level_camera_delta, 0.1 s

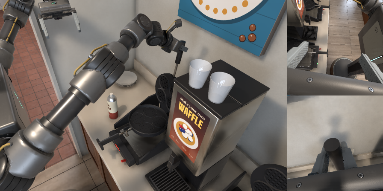R 195 468 852, 70 53 47, 55 0 -83, 26. L -304 354 751, 35 64 -69, -91 4 -42, 110. Camera 1894, 2 67 74, 100 -3 0

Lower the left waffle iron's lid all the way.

R489500493498500503498 L500500501
